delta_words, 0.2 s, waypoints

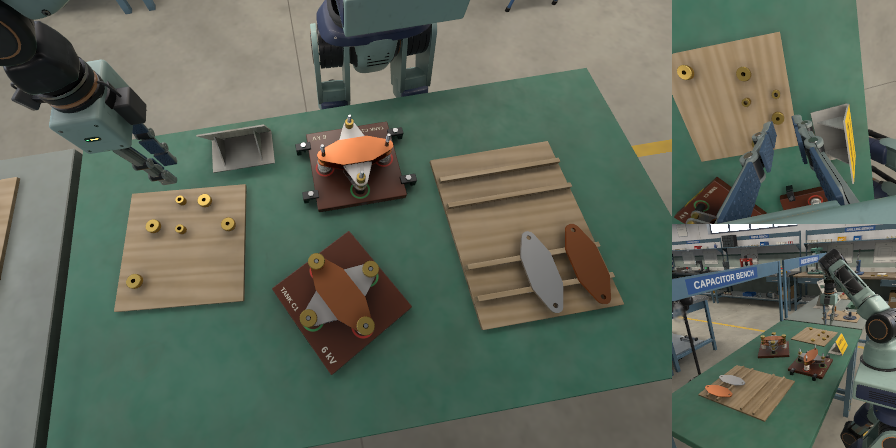R -317 464 271, 1 100 1, -16 -1 99, 27. Base. Camera 602, -3 94 33, 100 3 0

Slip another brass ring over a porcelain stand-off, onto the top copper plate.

R left 25 down 39 near 11 tipnear 1 tipleft 1 B500500500
